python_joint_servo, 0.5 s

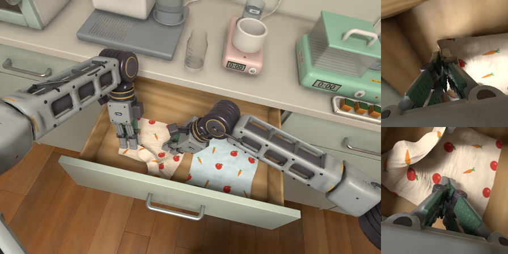R joints 71 -15 -84 56 -101 62 -23, 522 343 710, 0 48 -88, 100 0 0, 0. L joints 104 65 -122 82 114 -93 -77, 498 467 734, -41 -17 -90, 91 -1 -41, 3. Torso joints 165. Camera 188 304 1354, 55 -1 -83, 18 -98 13
right.servo_j([1.241, -0.259, -1.462, 0.979, -1.761, 1.078, -0.394])
right.gripper.move(0.000)
left.servo_j([1.813, 1.141, -2.127, 1.439, 1.982, -1.623, -1.337])
left.gripper.move(0.003)
torso.move(0.165)

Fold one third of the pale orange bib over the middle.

right.servo_j([1.242, -0.298, -1.446, 0.873, -1.736, 1.076, -0.470])
right.gripper.move(0.004)
left.servo_j([1.862, 1.348, -2.104, 1.684, 1.835, -1.467, -1.292])
left.gripper.move(0.006)
